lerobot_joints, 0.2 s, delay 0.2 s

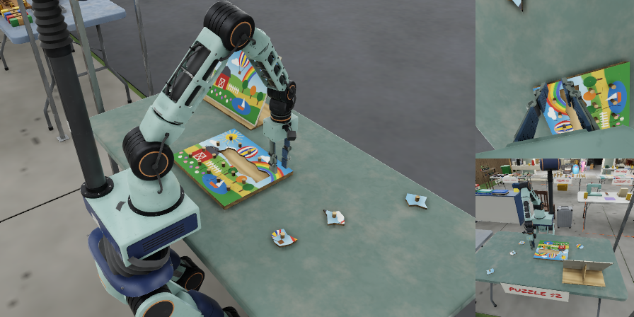R joints 12 36 19 111 -18 35 -70, 487 31 93, 0 1 -100, -100 2 0, 35. Torso joints 330. Base. Camera -312 -888 1019, 46 66 -59, 81 -59 -3
{"j1.pos": 11.9, "j2.pos": 35.8, "j3.pos": 19.1, "j4.pos": 111.5, "j5.pos": -18.5, "j6.pos": 35.4, "j7.pos": -69.7, "grip.pos": 25, "t1.pos": 329.5, "forward.pos": 0.0, "left.pos": 0.0, "turn_left.pos": 0.0}

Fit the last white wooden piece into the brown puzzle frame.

{"j1.pos": 22.6, "j2.pos": 37.6, "j3.pos": 15.7, "j4.pos": 106.7, "j5.pos": -15.4, "j6.pos": 37.8, "j7.pos": -72.5, "grip.pos": 25, "t1.pos": 329.5, "forward.pos": 0.0, "left.pos": 0.0, "turn_left.pos": 0.0}
